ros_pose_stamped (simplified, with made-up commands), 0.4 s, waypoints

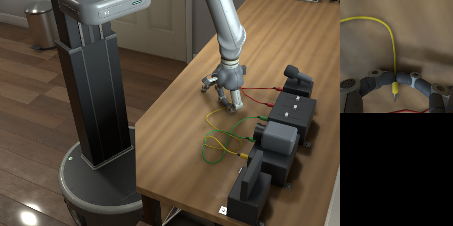R 517 202 2, 0 0 -100, -97 26 0, 1, tips 0 -15 156, 30 121 160, 0 9 158, -30 121 160. Base. Camera 1282 -641 856, -63 48 -61, 63 77 -4
pose: {position: {x: 0.5171, y: 0.2020, z: 0.0021}, orientation: {x: 0.609, y: -0.793, z: -0.002, w: 0.001}}
gripper: {position: 0.0010}
thumb: {thumb_x: 0.0000, thumb_y: -0.0148, thumb_z: 0.1562}
index: {index_x: 0.0303, index_y: 0.1206, index_z: 0.1603}
middle: {middle_x: 0.0000, middle_y: 0.0094, middle_z: 0.1580}
ring: {ring_x: -0.0303, ring_y: 0.1206, ring_z: 0.1604}
base: {forward: 0.0000, left: 0.0000, turn_left: 0.000}

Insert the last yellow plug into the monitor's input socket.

pose: {position: {x: 0.5175, y: 0.2007, z: 0.0108}, orientation: {x: 0.609, y: -0.793, z: 0.000, w: 0.000}}
gripper: {position: 0.0000}
thumb: {thumb_x: 0.0000, thumb_y: -0.0085, thumb_z: 0.1539}
index: {index_x: 0.0303, index_y: 0.1102, index_z: 0.1681}
middle: {middle_x: 0.0000, middle_y: -0.0002, middle_z: 0.1538}
ring: {ring_x: -0.0303, ring_y: 0.1102, ring_z: 0.1681}
base: {forward: -0.0001, left: 0.0000, turn_left: 0.000}
